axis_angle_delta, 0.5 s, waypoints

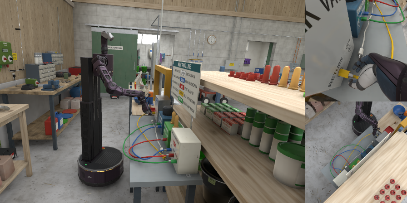R 593 -141 909, 43 53 -73, 25 -85 -47, 27, tips 13 19 104, 20 59 105, 6 59 105, -8 34 55, -18 33 50. Base. Camera 949 -1740 1431, -20 95 -24, 97 22 6

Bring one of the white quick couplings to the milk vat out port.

position: -0.1 -0.1 0.0; gripper: 2.7; thumb: 0.0 -0.1 0.0; index: 0.0 0.0 0.0; middle: 0.0 0.0 0.0; ring: 0.0 0.0 0.0; little: 0.0 0.0 0.0
